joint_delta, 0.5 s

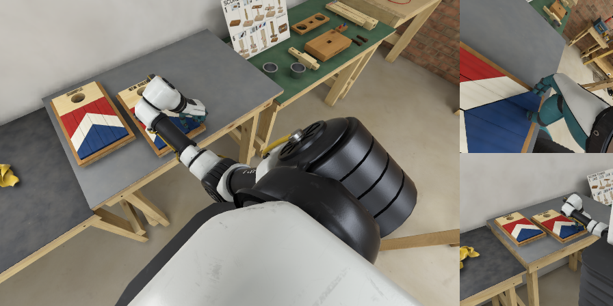R joints 24 1 79 -29 -106 93, 469 -323 43, 3 14 -99, -18 -97 -14, 40, tips 15 19 124, 24 74 126, 6 74 125, -10 43 55, -22 42 50. Torso joints 422. Base. Head -48 60. Camera 38 -53 667, 33 -37 -87, -74 -67 0

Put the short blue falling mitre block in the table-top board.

R500500500500500500509t500495500i500505500m500505500r500499500l501499501 B500500500
